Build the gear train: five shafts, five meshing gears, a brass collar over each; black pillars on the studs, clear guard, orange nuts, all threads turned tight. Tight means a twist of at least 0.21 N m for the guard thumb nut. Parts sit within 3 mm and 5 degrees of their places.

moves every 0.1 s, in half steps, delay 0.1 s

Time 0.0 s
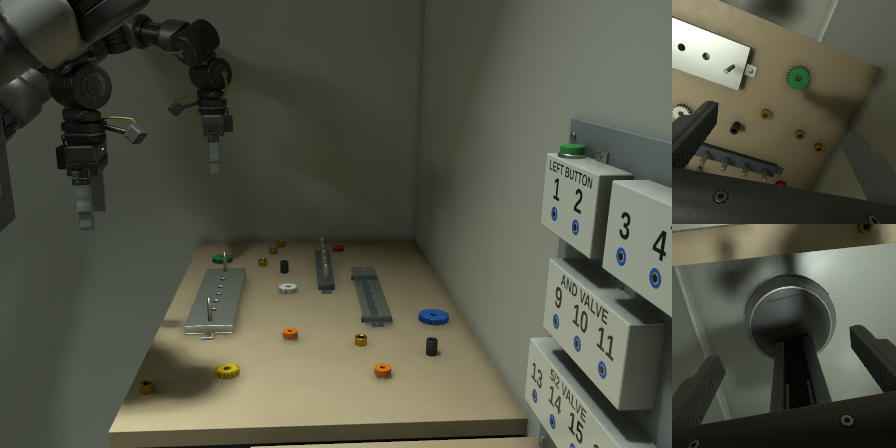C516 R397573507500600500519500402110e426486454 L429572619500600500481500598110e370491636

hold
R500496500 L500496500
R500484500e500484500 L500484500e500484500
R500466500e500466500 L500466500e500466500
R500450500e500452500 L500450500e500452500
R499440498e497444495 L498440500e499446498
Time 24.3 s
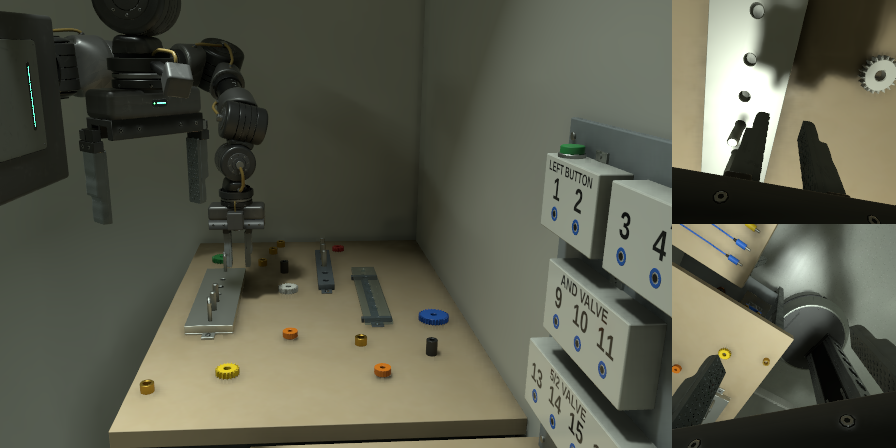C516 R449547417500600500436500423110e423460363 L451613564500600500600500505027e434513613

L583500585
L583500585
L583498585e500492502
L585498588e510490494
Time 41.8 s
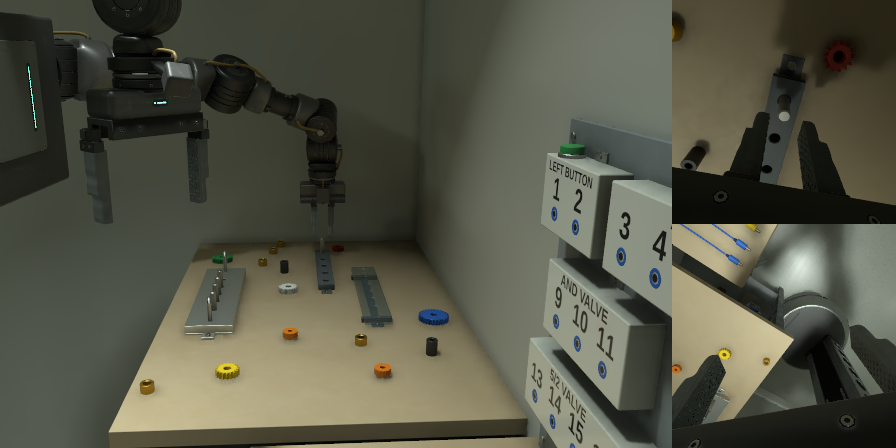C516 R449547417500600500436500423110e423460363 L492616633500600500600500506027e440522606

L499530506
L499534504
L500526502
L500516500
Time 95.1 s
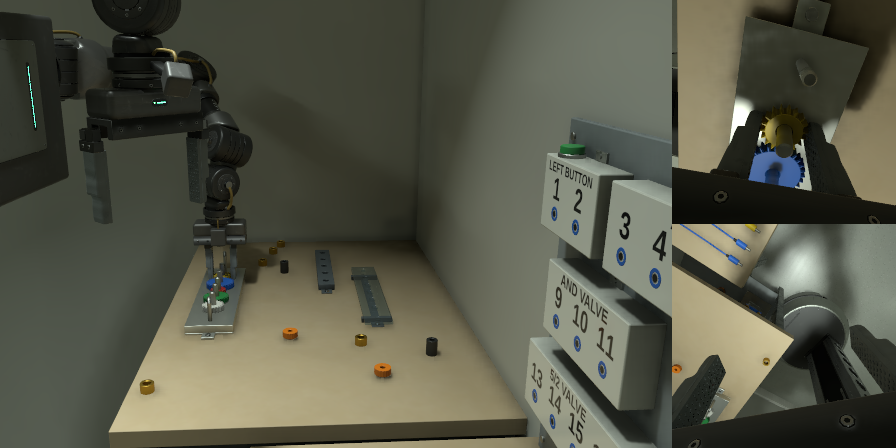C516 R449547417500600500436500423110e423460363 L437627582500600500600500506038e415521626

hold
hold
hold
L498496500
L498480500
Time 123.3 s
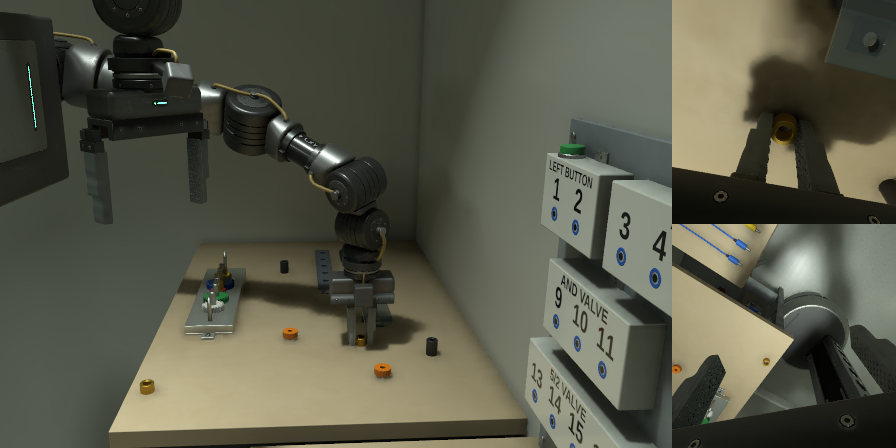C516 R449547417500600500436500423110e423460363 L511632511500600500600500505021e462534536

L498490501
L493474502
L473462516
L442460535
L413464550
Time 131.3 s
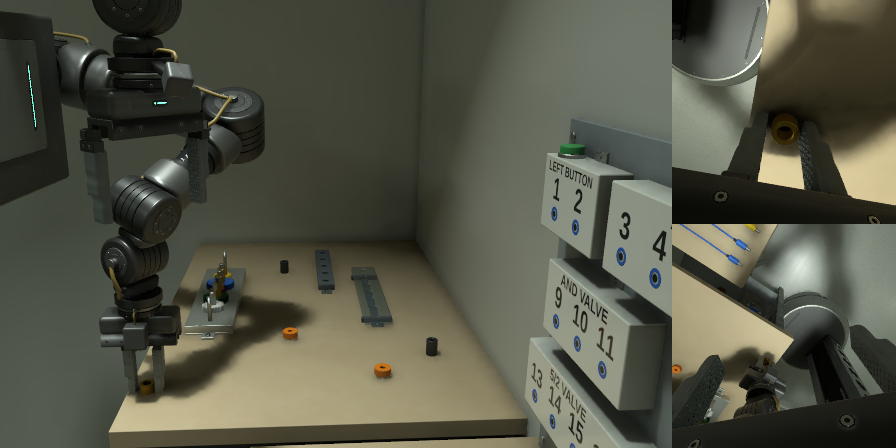C516 R449547417500600500436500423110e423460363 L426632470500600500600500506022e457534514

hold
L500492502
L499476504
L503458519
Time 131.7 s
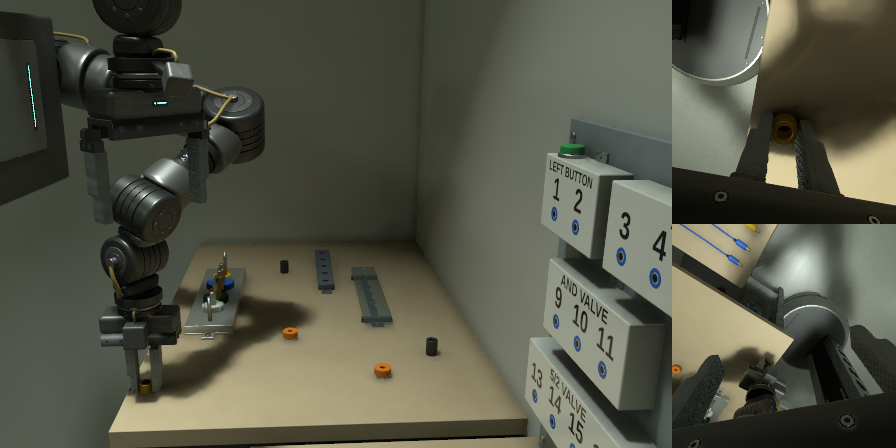C516 R449547417500600500436500423110e423460363 L425631470500600500600500506021e457534514

L508446548
L515446576
L518458598
L522468607e522462599
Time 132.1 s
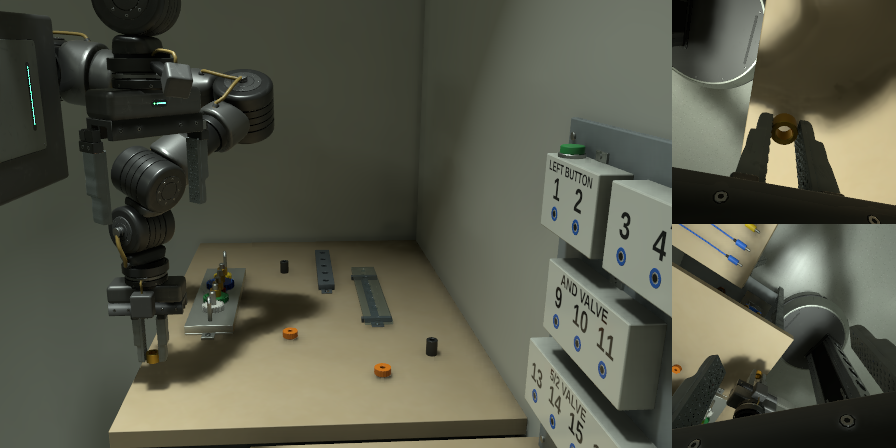C516 R449547417500600500436500423110e423460363 L427621480501600499600500506021e461527521

L521474611
L522474609
L522474609
L522474609
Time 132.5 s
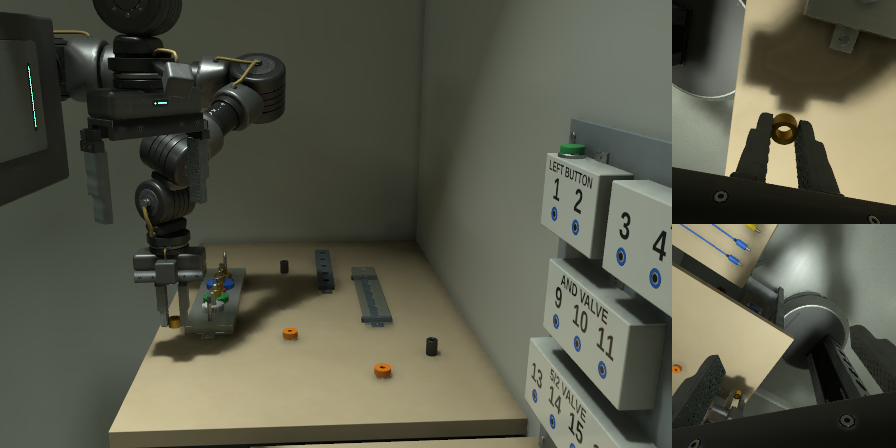C516 R449547417500600500436500423110e423460363 L431616501500600499600500506021e464521541

L521474611
L519476610
L521474611e466462634
L520484606
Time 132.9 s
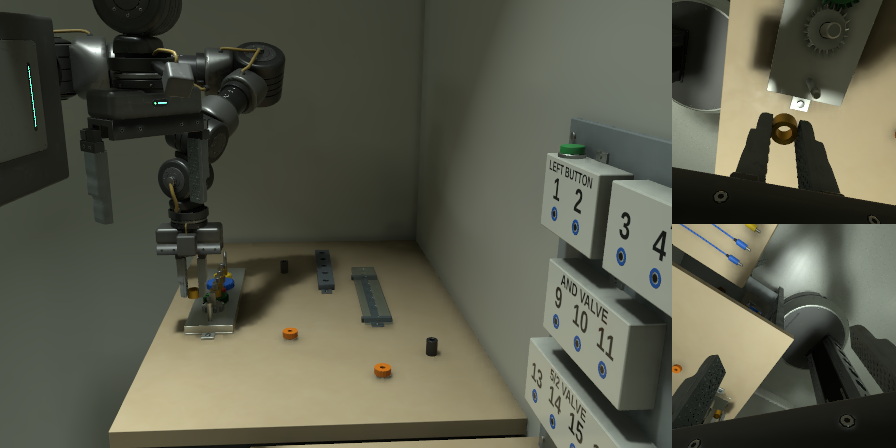C516 R449547417500600500436500423110e423460363 L435611522500600499600500506021e461516566

L520502600
L513524578
L509536546
L504532517
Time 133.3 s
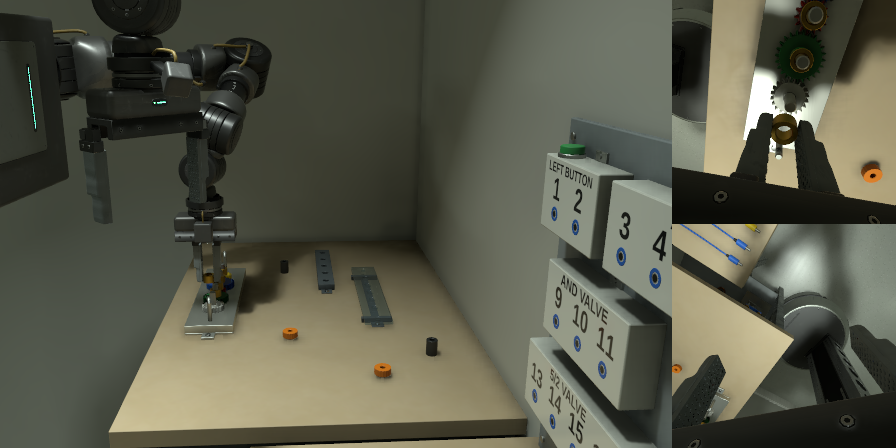C516 R449547417500600500436500423110e423460363 L438613539500600499600500506021e452514590

hold
L500504498
hold
hold
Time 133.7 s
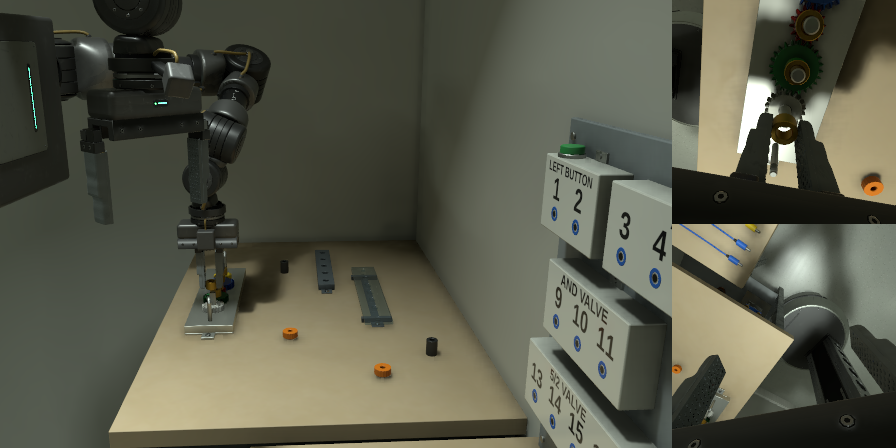C516 R449547417500600500436500423110e423460363 L439616540500600500600500505021e451517592

L502504499
L505510497
L503514495
L501516496
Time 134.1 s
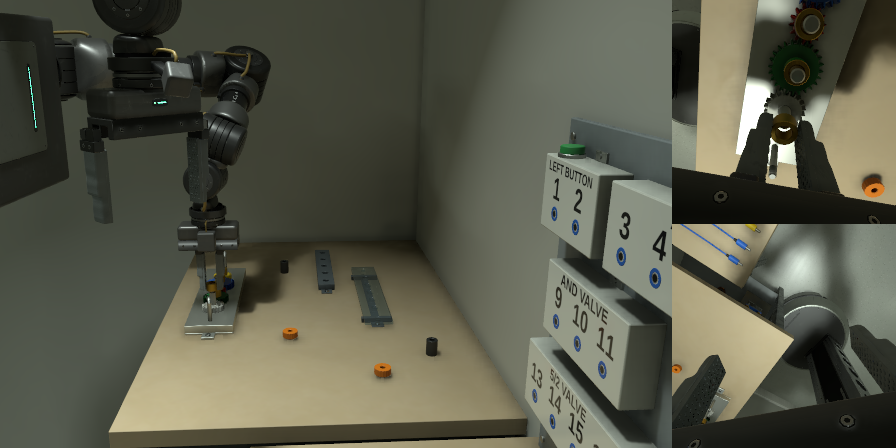C516 R449547417500600500436499423110e423460363 L439617540500600500600500506021e451518592

L500524498
L500532502
L500532502
L500524500
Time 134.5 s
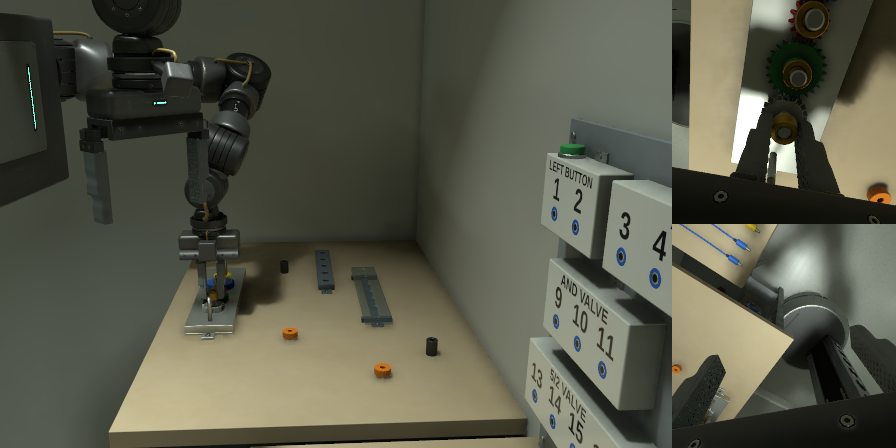C516 R449547417500600500436500423110e423460363 L439622539500600500600500505021e451521591

L500514498
hold
hold
hold
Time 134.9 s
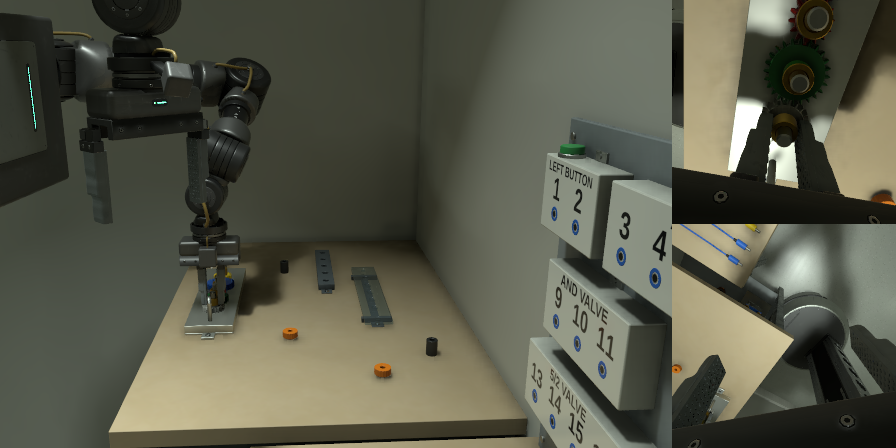C516 R449547417500600500436500423110e423460363 L439624539500600500600500506021e451524591

hold
L500502500500500500510
hold
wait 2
L498492500
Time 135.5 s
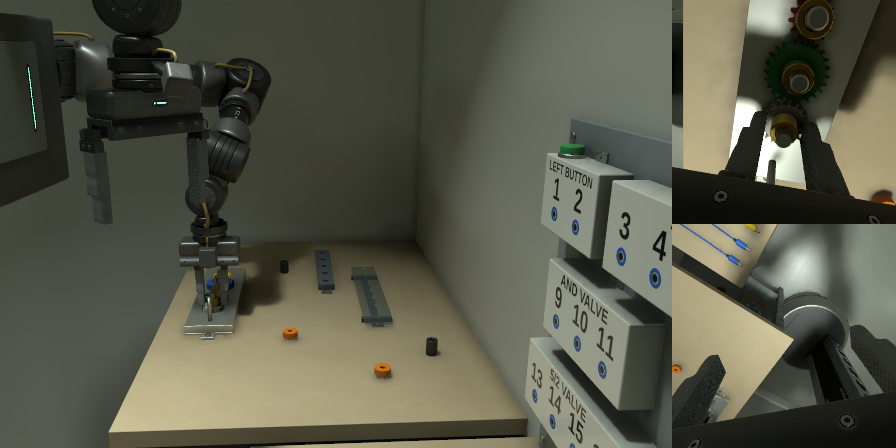C516 R449547417500600500436500423110e423460363 L439624539500600500600500506031e451524591

L498474500
L503454511
L515440531e483440535
L526448558500500500504
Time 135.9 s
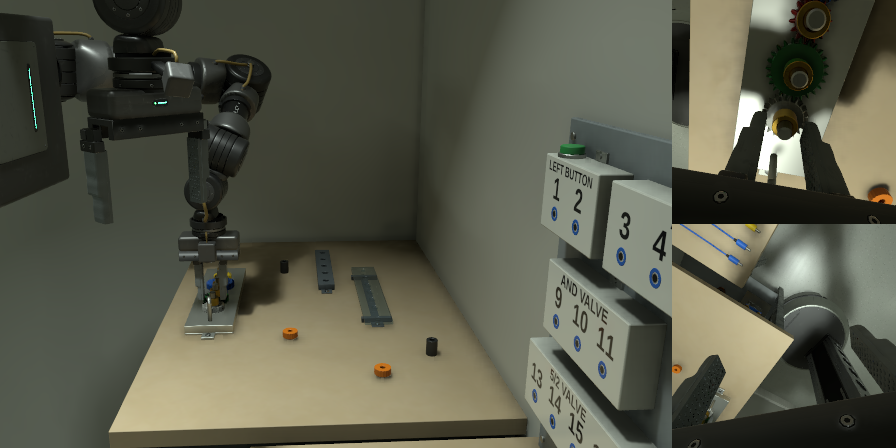C516 R449547417500600500436500423110e423460363 L439620540500600500600500506031e451521592

L538474584
L543500604
L546508609
L549510608
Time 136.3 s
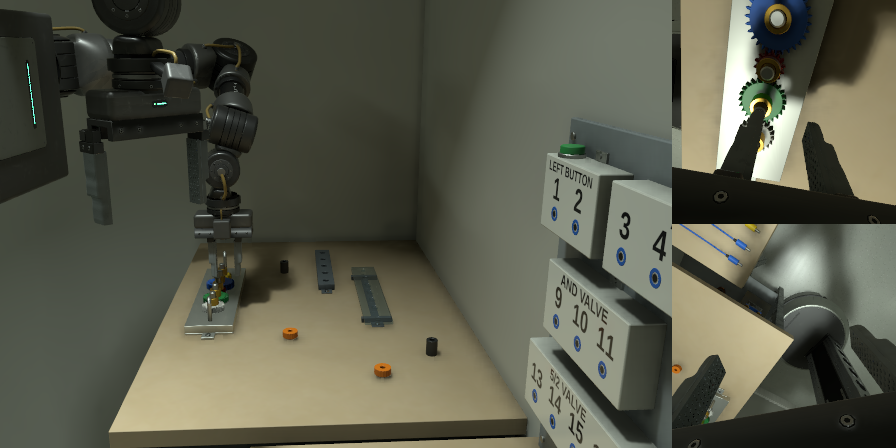C516 R449547417500600500436500423110e423460363 L446614554500600500600500506035e441514606

L549510606
L547508605
L547508607e449510538
L548510609
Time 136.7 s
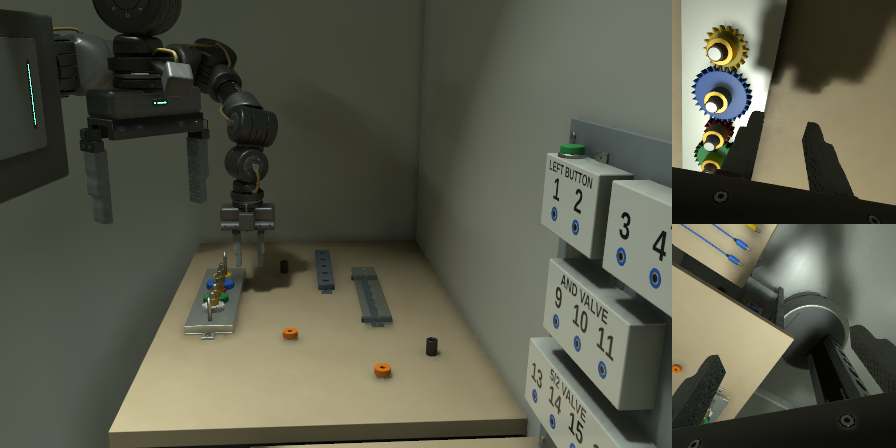C516 R449547417500600500436500423110e423460363 L455616574500600499600500505035e428513618

L548510609
L547508607
L547510605
L540516585
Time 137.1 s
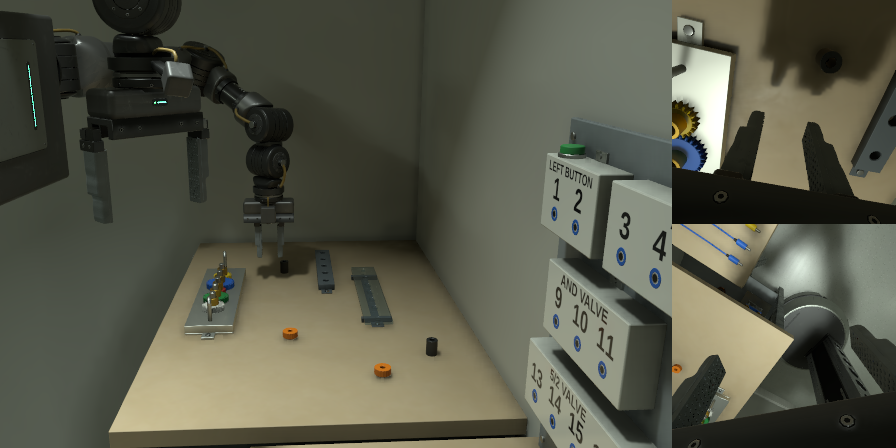C516 R449546417500600500436500423110e423460363 L464618595500600499600500505035e421515623

L527524556
L511526528
hold
hold
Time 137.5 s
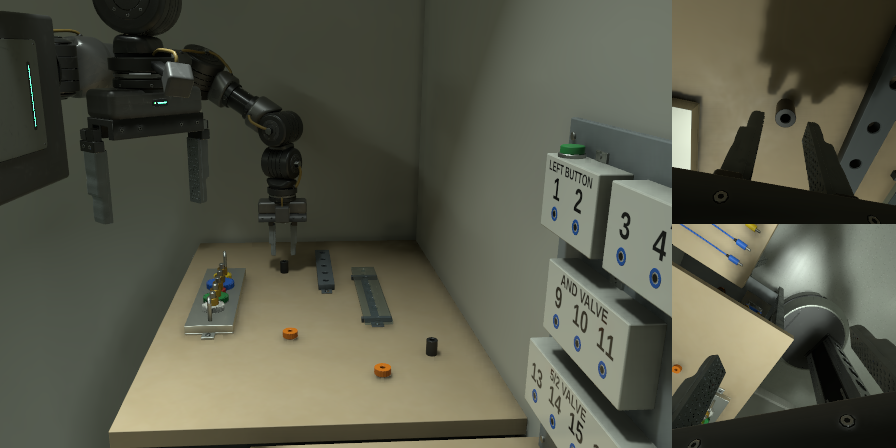C516 R449547417500600500436500423110e423460363 L469622607500600499600500505035e421517623

hold
hold
L500510498
L502522499
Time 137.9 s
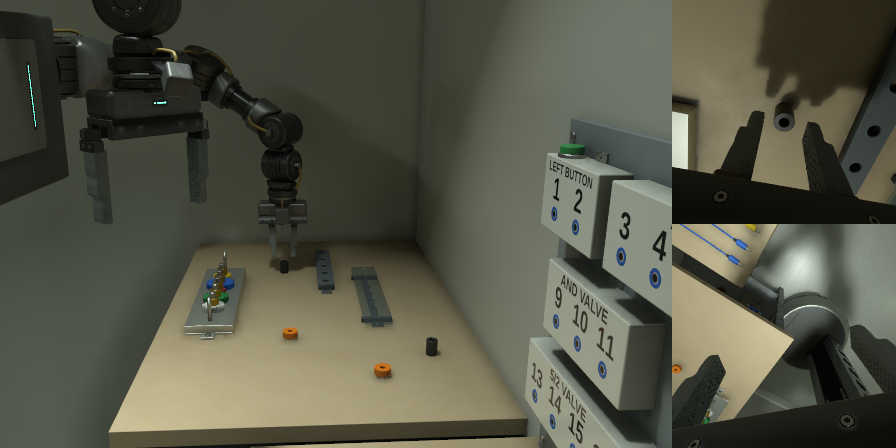C516 R449547417500600500436500423110e423460363 L469622607500600500600500505035e421517623

L501534496e515510489
L501534496
L501526496
L500514498
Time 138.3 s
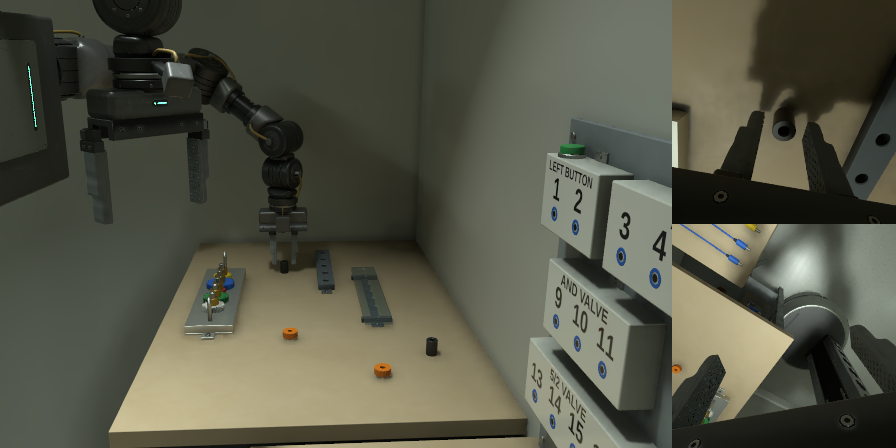C516 R449547417500600500436499423110e423460363 L469628607500600500600500505035e424519621

hold
hold
hold
L500500498500500500465
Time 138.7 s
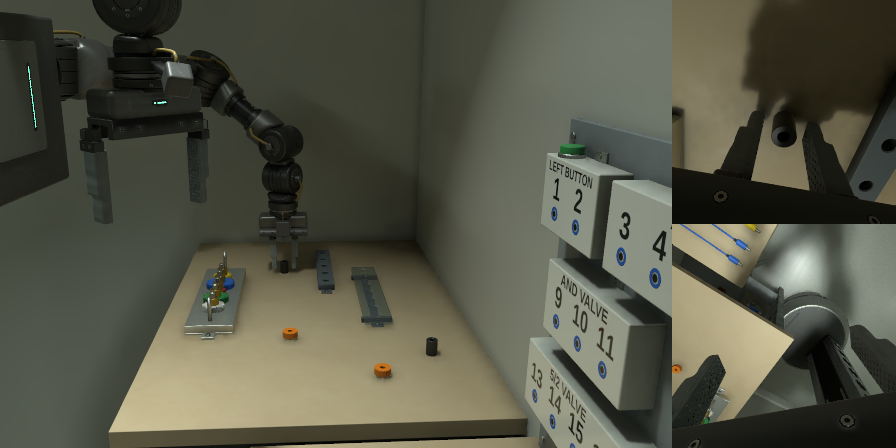C516 R449547417500600500436500423110e423460363 L469630607500600500600500506035e424520620

hold
hold
hold
hold
hold
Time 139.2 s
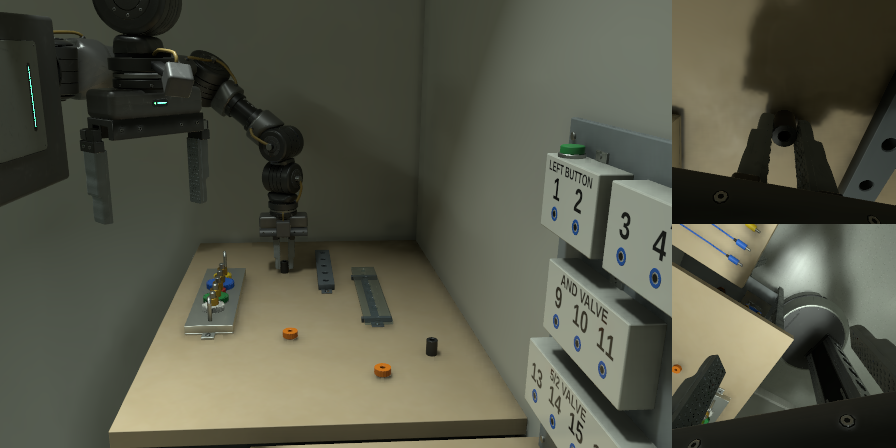C516 R449547417500600500436500423110e423460363 L470630607500600500600500506019e424520620

L500492500
L498478500
L485460496
L460446488
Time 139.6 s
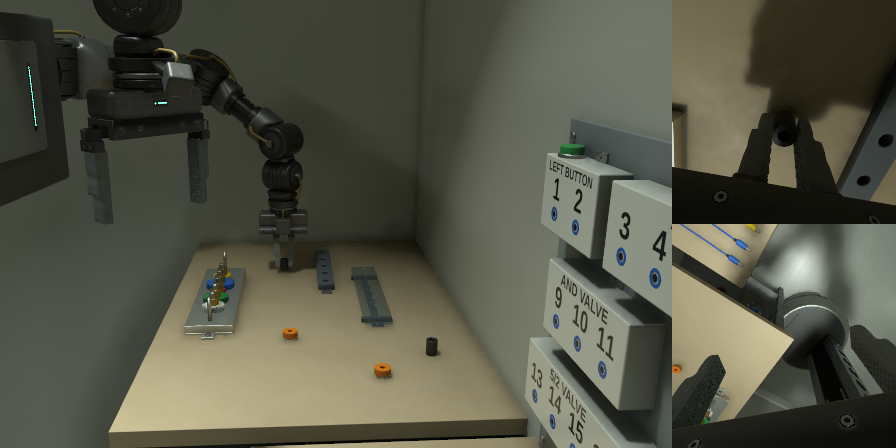C516 R449547417500600500436499423110e423460363 L469627606500600500600500506019e424519621

L435440479
L416442474
L408450472
L407452470
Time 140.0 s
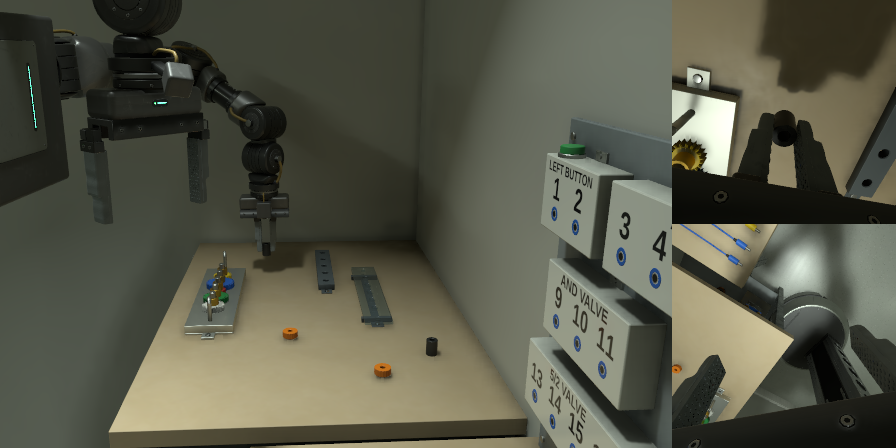C516 R449547417500600500436499423110e423460363 L457616603501600500600499506019e414515627

L409458468
L409464468
L424482476
L452506486
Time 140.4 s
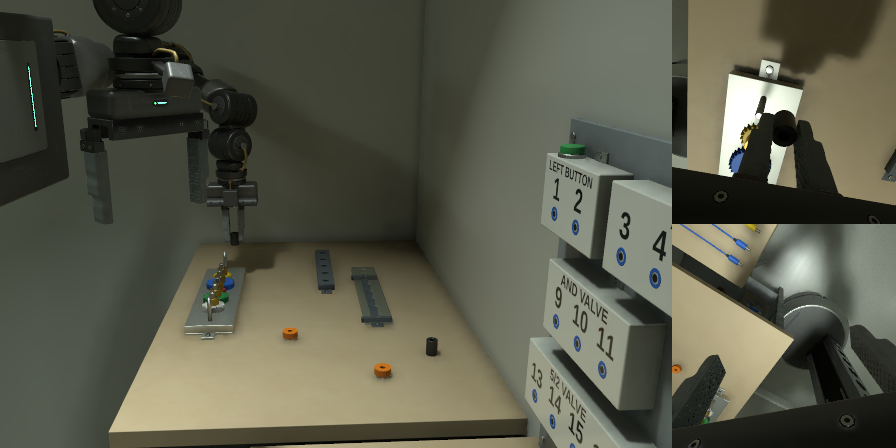C516 R449547417500600500436499423110e423460363 L440609597501600500600499506019e400514633

L479520495
hold
hold
L500500498
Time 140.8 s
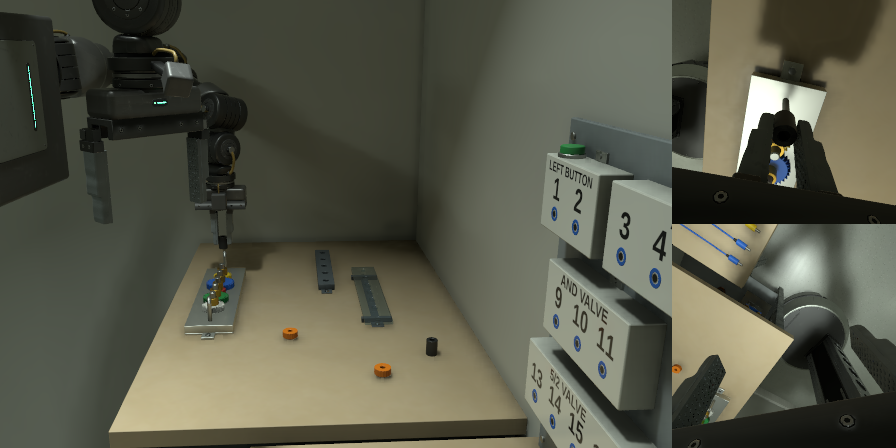C516 R449547417500600500436499423110e423460363 L436611596500600500600500505019e397515634

hold
hold
hold
L504504499
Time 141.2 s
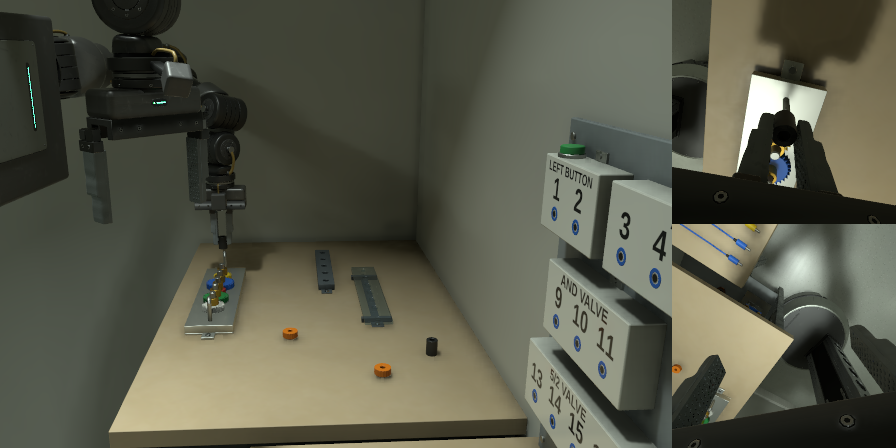C516 R449547417500600500436500423110e423460363 L435611595500600500600500506019e397515634

L505508497
L505514497
L500518498e516496496
L500528500e514502493
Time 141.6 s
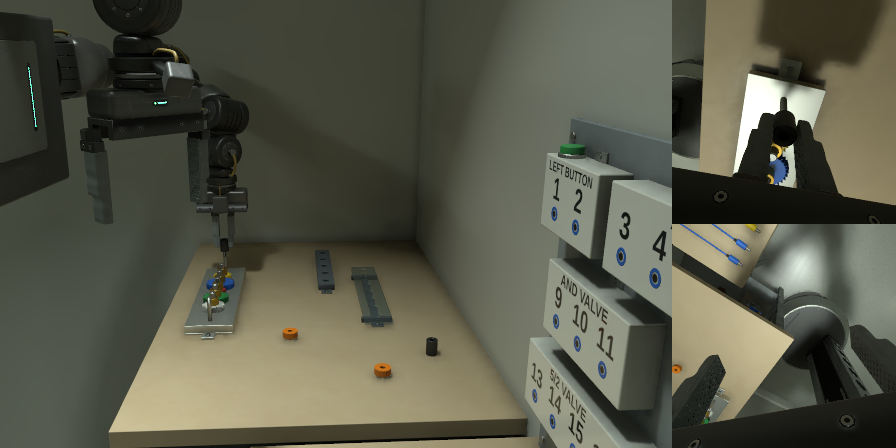C516 R449547417500600500436500423110e423460363 L436613595500600500600500506019e398515633

L500536500e512510495
L500546500e512524493
L500548500
L500540500
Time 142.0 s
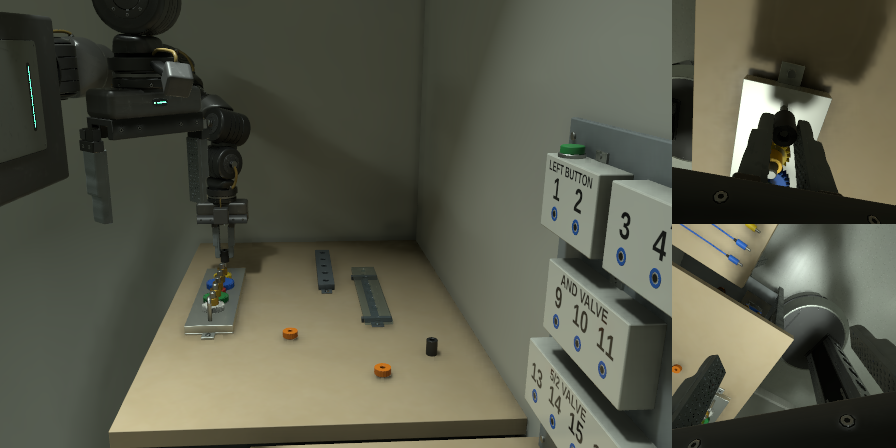C516 R449547417500600500436500423110e423460363 L436620595500600500600500506019e401516632

L500528500
L500514500
hold
hold
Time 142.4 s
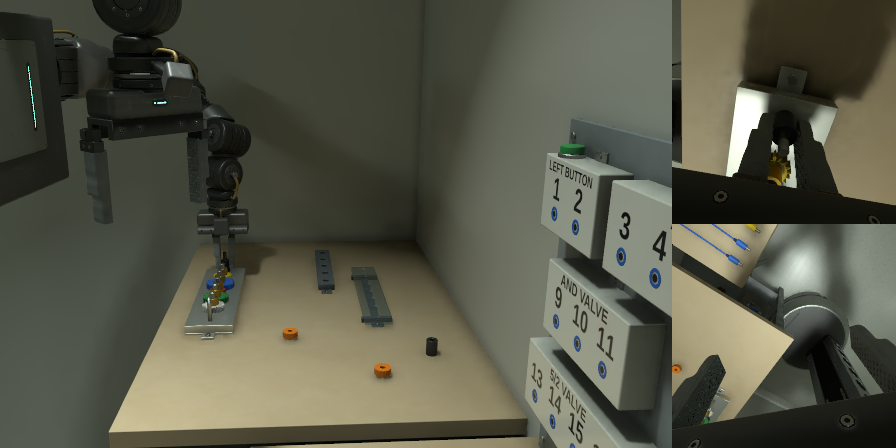C516 R449547417500600500436500423110e423460363 L436625595500600500600500505019e403519632

hold
L500502500500500500510
hold
hold
hold
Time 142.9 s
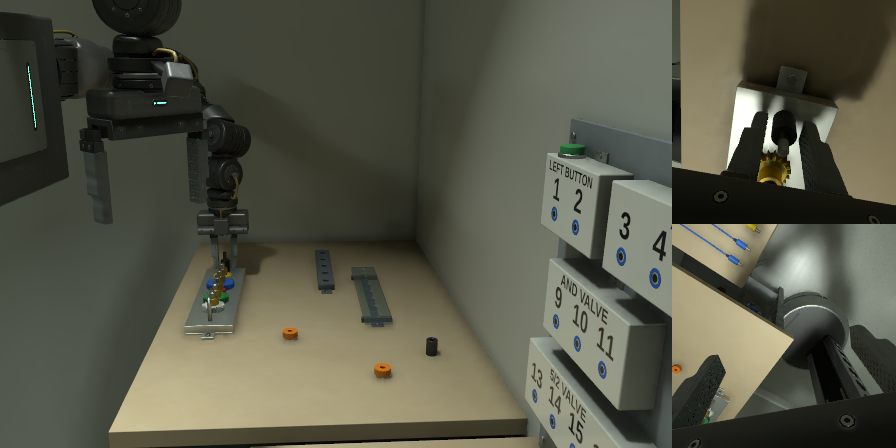C516 R449547417500600500436500423110e423460363 L436625595500600500600500506029e403519632

L498496500
L498482500
L500462498
L508434494500498500500
L516420486498496500506
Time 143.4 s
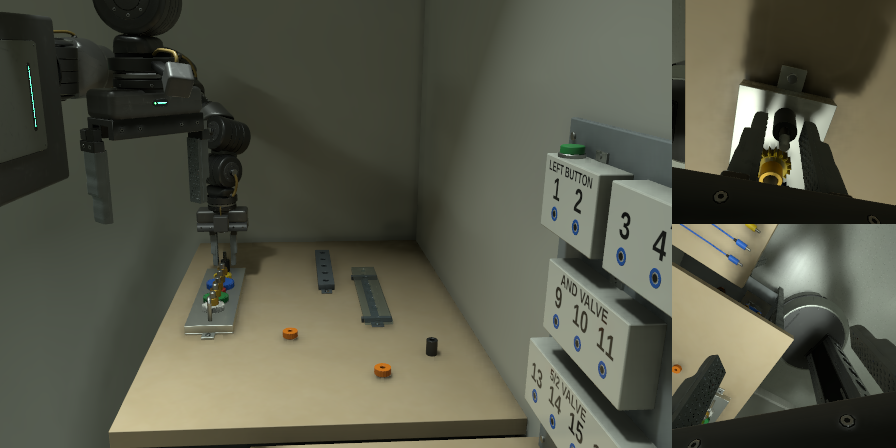C516 R449547417500600500436499423110e423460363 L436622595500600500600500505029e402518632

L542438463496486501500
L565472438492478500500
L586496421490472499500e595494458
L591504418488472499500e592496454
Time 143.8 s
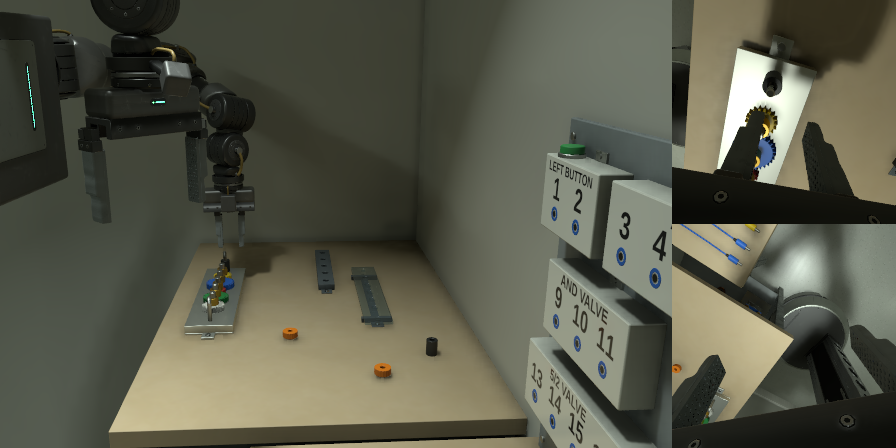C516 R448546417500600500436500423110e423460363 L443611589501600497599499513035e406515631

L593506419488472497500
L587506419488472497500
L585506419489472495500
L587504419489472495500
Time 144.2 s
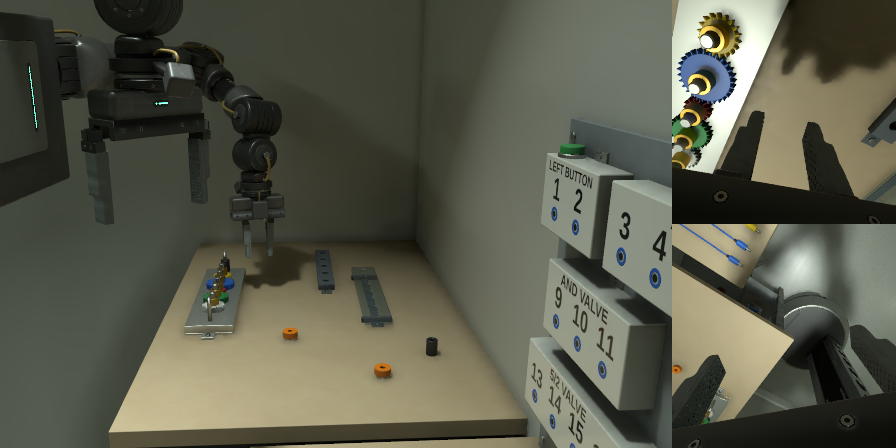C516 R449547417500600500436499423110e423460363 L460612574503599490595500531035e423515622

L589506420487472495500
L589506420489470493500
L589506420489470493500e559514441
L589504420490472491500e558512436
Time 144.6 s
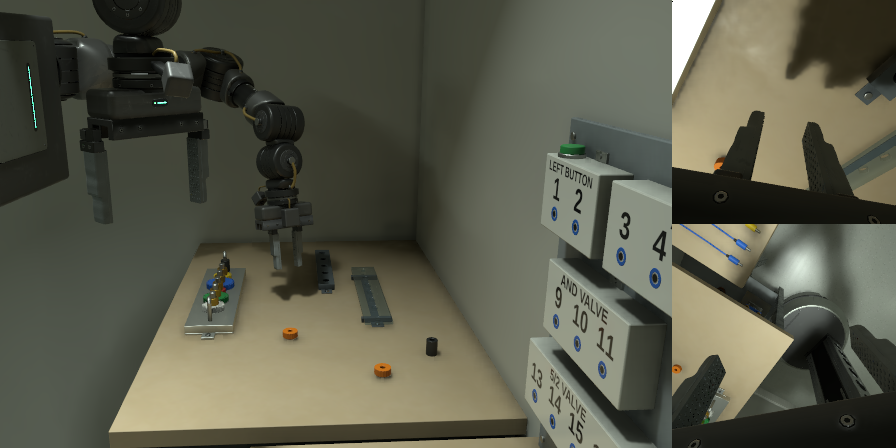C516 R449547417500600500436499423110e423460363 L477613559509598484587500549035e435518611

L586504421489472493500e551516437
L587504419490472491500e550518432
L587506419492472492500
L589506420492472490500
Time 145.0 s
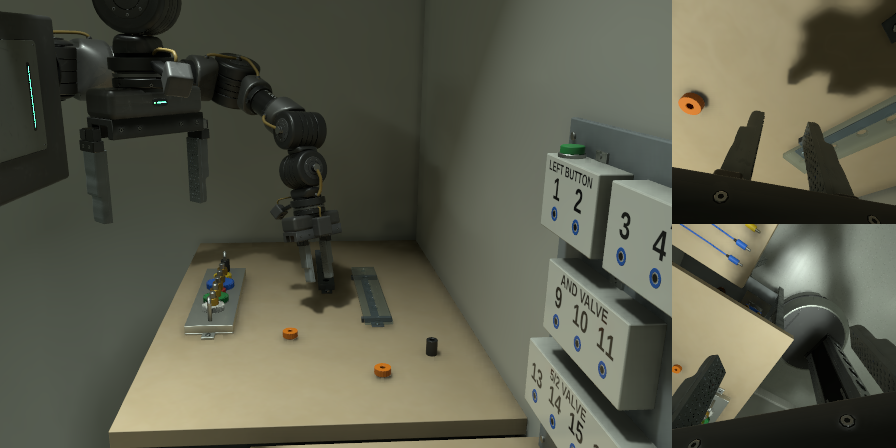C516 R449547417500600500436500423110e423460363 L494614543516597480577501564035e446521599

L589506420492470490500
L588506422492470490500
L589506420492470490500
L589504420492472490500
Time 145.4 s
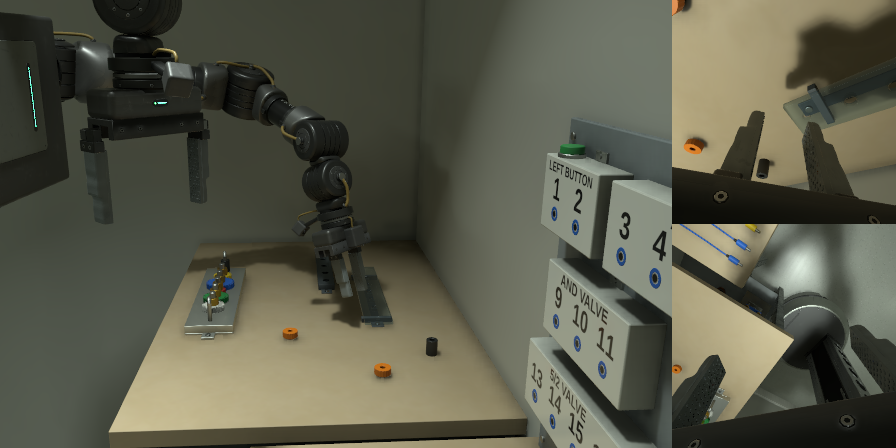C516 R449547417500600500436499423110e423460363 L511616528526594479563500578035e454526584

L589504420493472488500e533518397
L589506420495472488500
L586506423497472487500
L583508426497472489500
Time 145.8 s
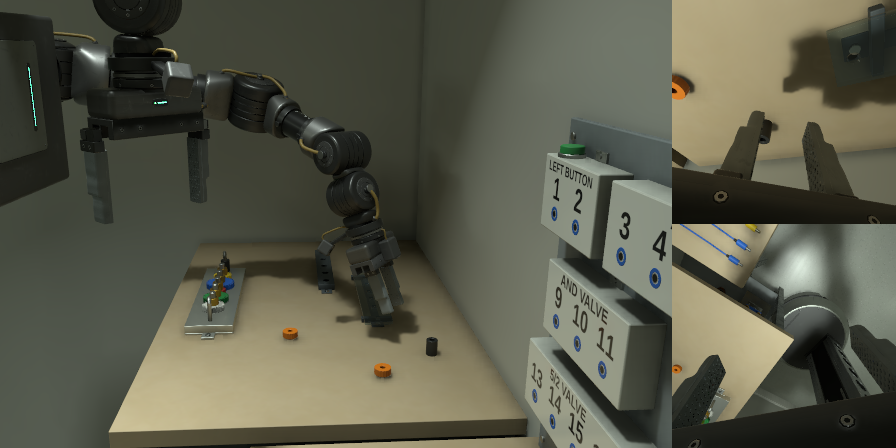C516 R449547417500600500436499423110e423460363 L528617513535591480547501588035e460529565

L561516448498480491500
L537524468498488493500
L515520489
hold
